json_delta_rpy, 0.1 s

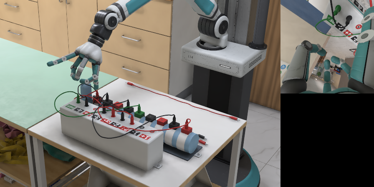R 858 -135 246, 64 -6 -77, 30 94 18, 22, tips 0 -19 133, 114 -37 128, 11 15 133, -11 15 132, -110 -36 132. Base. Camera 1972 957 1006, -72 -52 -46, -59 81 1

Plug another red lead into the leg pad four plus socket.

{"arm": {"position": {"x": 6.2, "y": -0.9, "z": 4.5}, "rotation": {"roll": 0.1, "pitch": -1.7, "yaw": 0.2}}}
